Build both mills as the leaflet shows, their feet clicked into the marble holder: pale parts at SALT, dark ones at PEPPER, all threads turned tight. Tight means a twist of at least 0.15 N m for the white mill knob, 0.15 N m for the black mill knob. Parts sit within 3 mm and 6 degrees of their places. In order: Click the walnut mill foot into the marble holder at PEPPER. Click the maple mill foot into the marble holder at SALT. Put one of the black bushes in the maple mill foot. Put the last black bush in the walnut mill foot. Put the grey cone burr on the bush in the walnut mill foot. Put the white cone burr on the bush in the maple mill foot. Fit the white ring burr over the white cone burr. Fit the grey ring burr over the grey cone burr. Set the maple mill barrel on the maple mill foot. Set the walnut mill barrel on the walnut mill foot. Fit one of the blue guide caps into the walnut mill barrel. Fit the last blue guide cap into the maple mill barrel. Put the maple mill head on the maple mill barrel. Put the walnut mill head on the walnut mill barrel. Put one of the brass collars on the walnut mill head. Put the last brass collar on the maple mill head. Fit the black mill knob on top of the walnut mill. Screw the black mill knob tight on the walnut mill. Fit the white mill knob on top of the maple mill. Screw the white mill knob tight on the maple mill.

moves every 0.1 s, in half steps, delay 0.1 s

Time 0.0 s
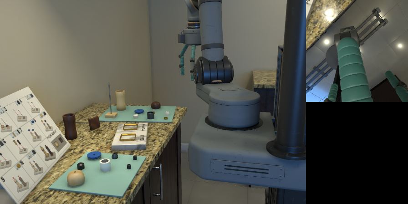C515 R541560558500600500529500596128e545473501

hold
R500494500
R500480500e500482500
R500464500e500464500
R500454500e500456500
R500456500e500458500
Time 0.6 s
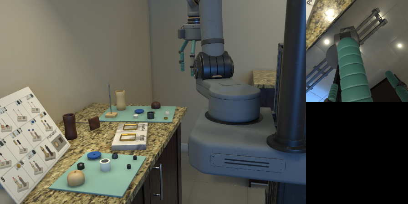C515 R541555558500600500529500596128e545469501

R500464500e500460500
R500480500e499470503
hold
hold
hold
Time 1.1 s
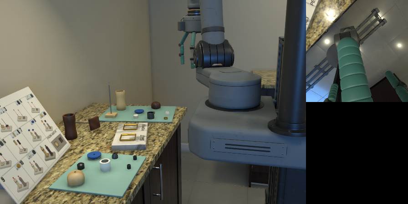C515 R541548558500600500529500596128e545461501

hold
R500498500
B500498500
B500492500
B500484500
B500475500
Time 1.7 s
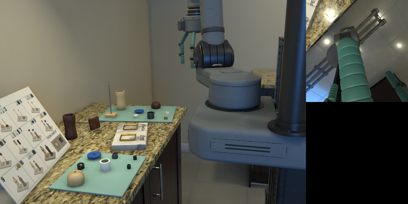C515 R541548559500600500529500596128e545461502

B500467500
B500460500
B500454500
B500448500
B500443500
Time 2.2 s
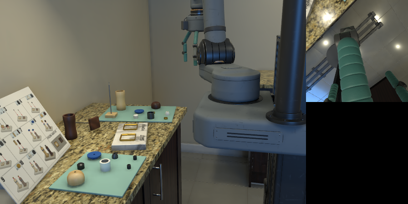C515 R547548577500600500529500596128e550461520

B500438500
B500434500
B500431500
B500430500
B501429500
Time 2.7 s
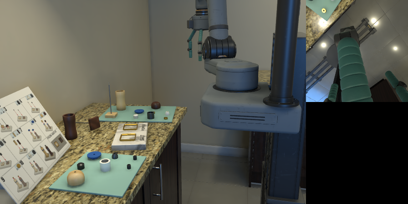C515 R557548610500600500529500596128e560461553

B501429500
B500430500
B499432500
B500435500
B501438500
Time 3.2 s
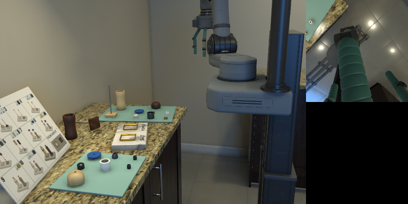C515 R567548647500600500529500596128e571461590

B500443500
B500448500
B500455500
B500462500
B500469500
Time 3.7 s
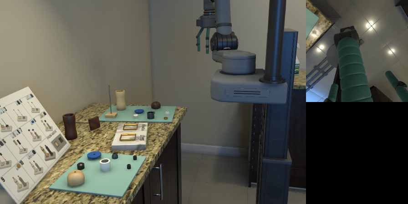C515 R576548676500600499529501596128e579461618

B500476500
B500484500
B500492500
hold
hold
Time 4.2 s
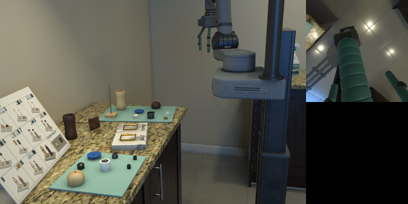C515 R579548687499600499529501596128e583461630

hold
hold
hold
hold
hold
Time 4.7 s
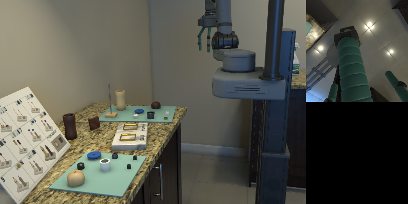C515 R579548686500600500529500596128e582461629

R471510485501502502460
R443522470501502502460
R422528459501504502460
R411530453501504502460
R410532451502504503460
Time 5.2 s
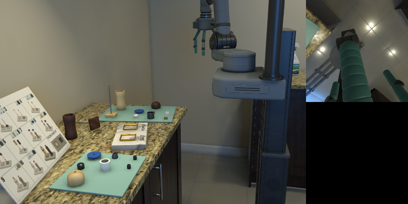C515 R569552681498600500530500595116e578460625

R412532451502504503460
R412532451500506504460
R408534452500504504460
R409534454502504503460
R411532453502504503460
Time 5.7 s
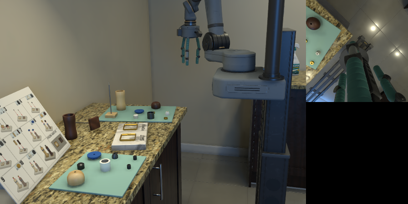C515 R544561668496600502535500594072e567459618

R410532451500504504464
R410532451500504504500
R411532453503504505500
R411534453502504506500
R410532451500504504500
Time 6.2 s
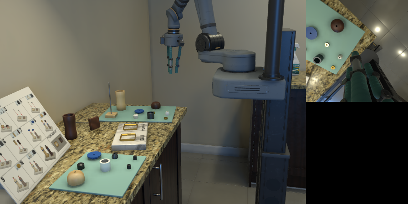C515 R520570655494600504539499592027e553461615

R409532454502504503500
R409532454503506505500
R410534451
R411532453502504506500
R409532454502504506500
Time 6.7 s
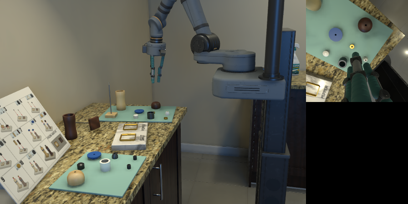C515 R496580642492600506543498590027e534465611

R409532454502504506500
R409532454502504503500
R409532454502504503500
R409534454502504506500
R409534454502506506500
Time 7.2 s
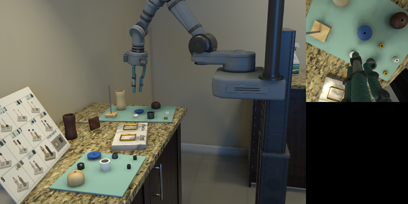C515 R471589629490599507547498588027e515473605

R411532453503506505500
R409532454503504505500
R409532454502504506500
R410532455502504506500
R410532455503504505500
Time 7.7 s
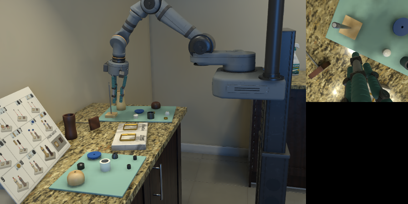C515 R447598615487599509552499586027e498485596

R409534454503504505500
R410534455502504506500
R416532461502504506500
R426532466503504505500
R454530480
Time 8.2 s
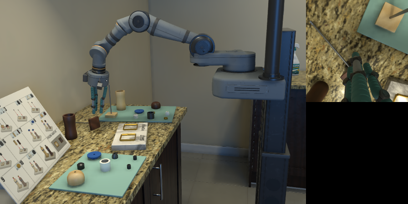C515 R423607603485598511555499583027e485504587

R479528492
R492518503
R498504504
hold
hold
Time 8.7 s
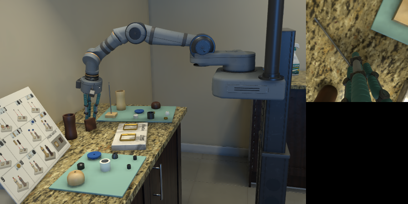C515 R417613600484598513556499583027e481514585

R486490490498508501500
R474482481498516501500
R477494482498512501500
R491512489
R496512498
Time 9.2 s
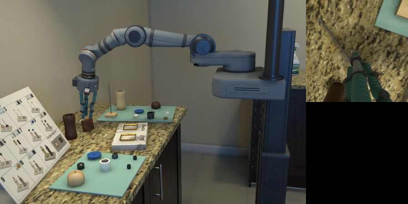C515 R413611597484598513562500578027e480518583

R497506499501500502500
hold
hold
R500498500502488499500
R500500500505476497500
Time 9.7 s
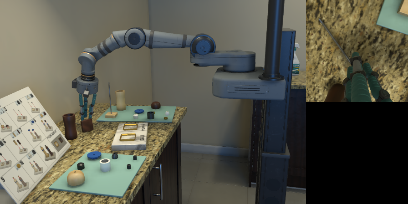C515 R413613597483598513562500578027e480519582

R500500500507470496500
R499498498507466496500
R499498498508462497500
R499498498508462497500
R499498498508464497500
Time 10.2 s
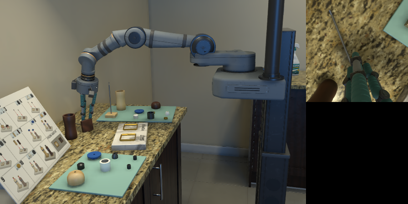C515 R413612596482597514537493593027e480518582

R499498498507462496500
R499498498507462496500
R498498501508464497500
R499498498508464497500
R499498498508462497500
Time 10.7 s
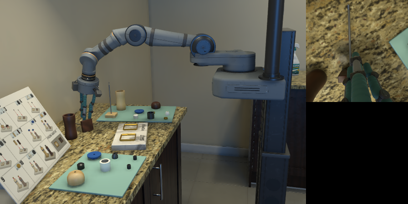C515 R412612596480597515503486599027e481516582

R497500499508462495500
R499500498508464495500
R499498498508464497500
R499498498508462497500
R499498498507462496500
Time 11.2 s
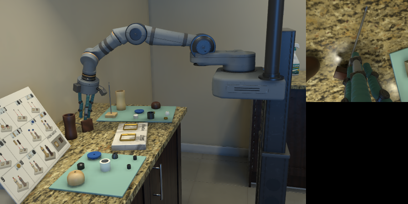C515 R412611596478596515468479592027e481514583

R499498498507464496500
R499500498508464497500
R498500497508462497500
R500498500508462497500
R498498501507464496500
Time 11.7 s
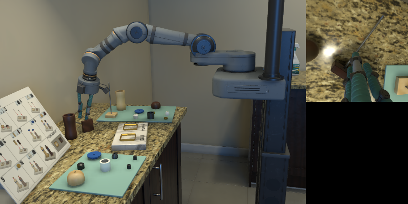C515 R412611595476596513437474573027e482513584

R499498498507464496500
R499500498508462497500
R499500498510462496500
R499498498510464496500
R499498498508464497500
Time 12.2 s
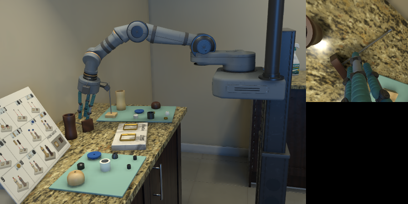C515 R411611595475596512415472545027e482513585

R499500498507462496500
R499500498507462496500
R499500498508464497500
R499500498508464497500
R499498498508462497500
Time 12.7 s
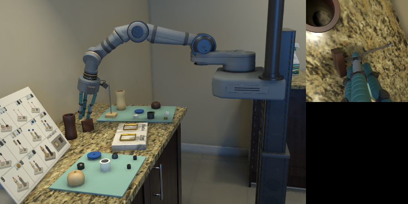C515 R411611594474596510404473511027e483513586

R499498498507462496500
R499500498507462496500
R500500500508464497500
R500500500508464497500
R500500500508462497500
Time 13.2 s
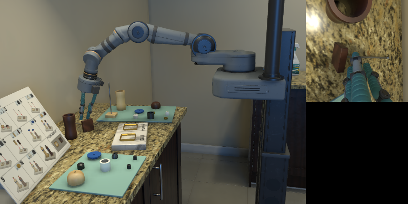C515 R411610594474596508406476475027e483513587

R499502498508462495500
R499500498508464495500
R499500498508464497500
R499500498506466498500
R500502500506468498500
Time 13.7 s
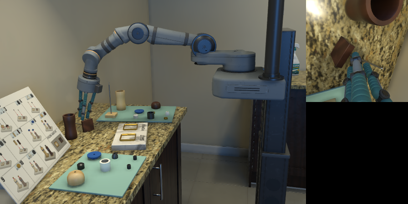C515 R411610594475597506420483442027e483514588

R497508499503480498500
R498516497502494499500
R498514497
hold
hold
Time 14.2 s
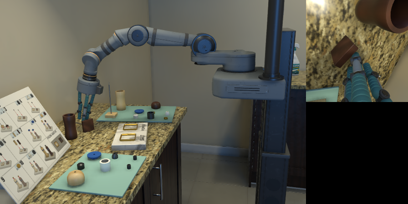C515 R410613593475597505430485430027e483517588

hold
R496522500505500504500
R492544498507498507500
R492546498506498506500
R489534502502500503480
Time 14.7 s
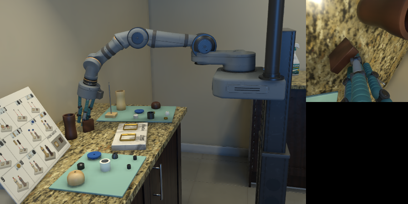C515 R409618593472596508431485429027e482519587

R494520502
R498508501
hold
hold
R507484496500504500500
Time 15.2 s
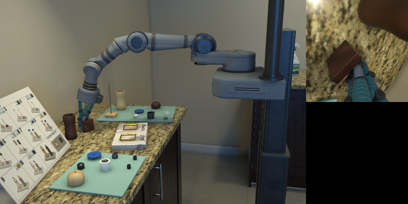C515 R408622593471595508431485429012e481524587

R514472489500512500500
R526476481497522499500
R537492472496532498500
R540500470496536498500
R541502467496536498500
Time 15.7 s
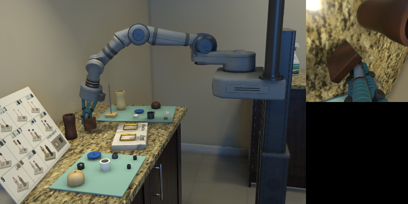C515 R414618589473596512419484444011e483516584

R543500468496536498500
R543500468496536498500
R542500466496536498500
R543502468495536496500
R542502469495536496500
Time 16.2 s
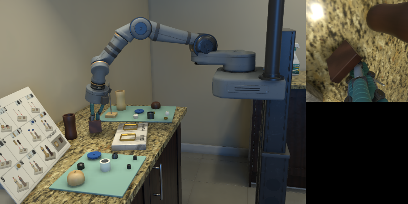C515 R426618580479596516405484475011e485509576

R541502471496534498500
R533506477497528499500
R523512483497520499500
R512518490498510497500
R503520498499502498512
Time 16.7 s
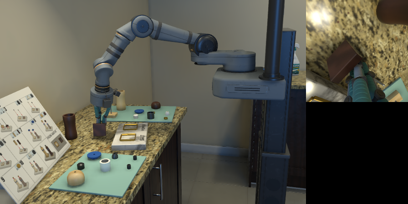C515 R434620574485597518401484500011e487507570

R499514503
R500506504
R502502506
R499498510500500500503
R499486524499500498500
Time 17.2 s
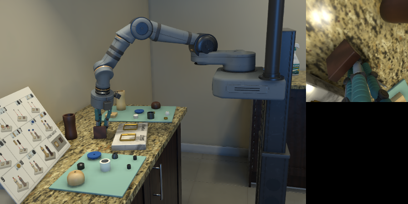C515 R435623575485597518401485500024e486509570

R499474539496500498500
R500474545487498494500
R498480542478496488500
R497482540473494487500
R497484540470494486500
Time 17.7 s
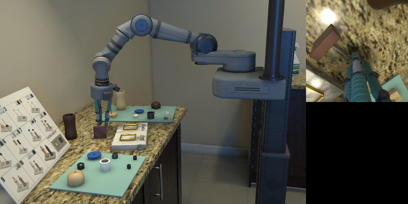C515 R434617584491599507400491500027e486506581

R499484536474496488500
R498486530477496491500
R498490520484496494500
R500494512491498496500
R500498504496500498500
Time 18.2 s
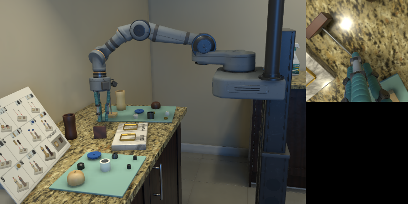C515 R434613592500599487400499496027e485512596

hold
hold
hold
R500528496
R500552493
R500552493
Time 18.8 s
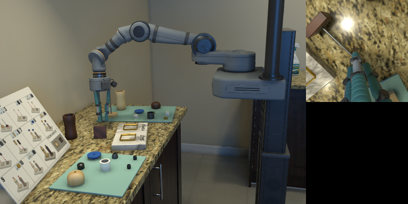C515 R434615592501599486400500497027e485514597

R500534496500500500480
R501518497
R500506500
hold
hold
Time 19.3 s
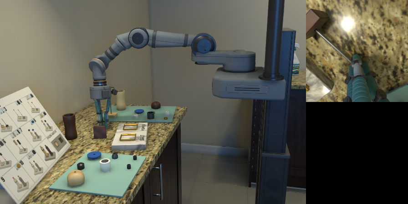C515 R434624591501599486400500497013e483520596

hold
R503466501
R507434500503500501500
R511432502514500500500
R517450504528500499500
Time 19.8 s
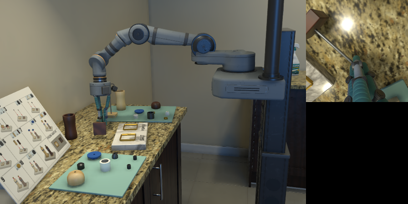C515 R434617591500599487400500497011e485513596

R517460501537500498500
R522458500539500499500
R524454504539500499500
R525454503539502499500
R525456503541502498500
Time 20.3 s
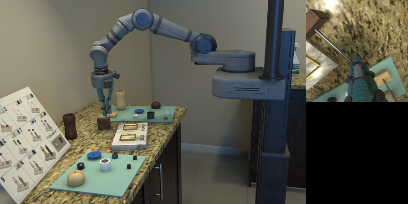C515 R439605593500598517400500497011e489499583

R526458500542502499500
R530462495540502500500
R535464492540500500500
R540466489539500499500
R543468482539502499500
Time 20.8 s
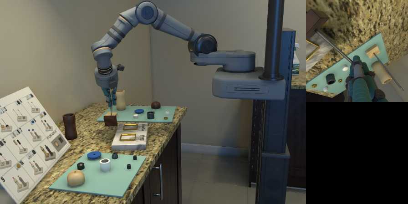C515 R447594593500586551400501498011e492494567

R549472476540502500500
R554478470542502499500
R560482467542502499500
R561482466540502500500
R563484465540500500500
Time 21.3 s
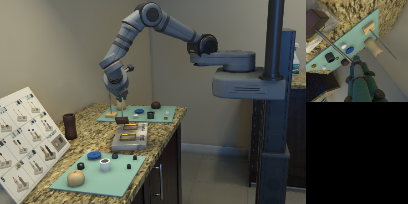C515 R461587586501562579400501500011e495497547

R558484465539500499500
R542486469538502500500
R519490474539502501500
R494494480540502500500
R479496482539500499500
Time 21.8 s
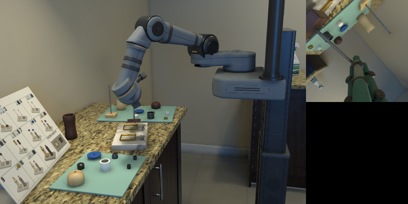C515 R473583578501529596400501501011e496511526

R477498486536500501500
R479502490532498501500
R484514494519498500500
R488522496507498500500
R494516499
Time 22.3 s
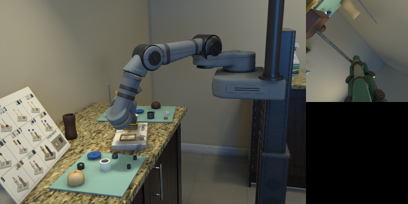C515 R468583574502500600400500502011e494534520

hold
hold
R500500500
R498502501
R500512504
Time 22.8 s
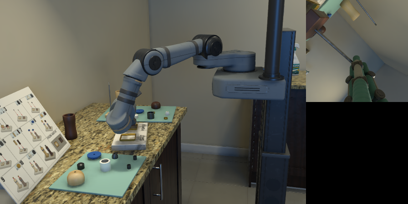C515 R468586574501500600400500501011e494537519

R503524508
R504530507
R501528502
R500526500497498499500
R500528500
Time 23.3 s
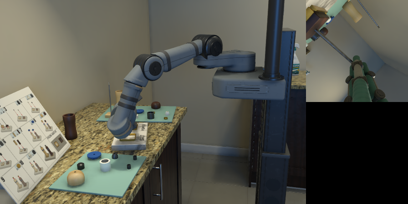C515 R468590575501499600400500501011e494543520

R500524500
R500516500
hold
hold
R499502498
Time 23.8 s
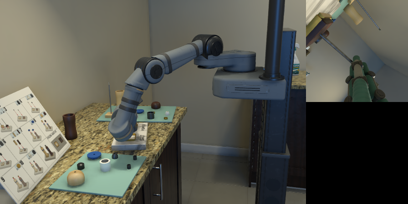C515 R468593575500499600400500500011e494545520

R499496498
R500494500
hold
hold
R499494498502500499516
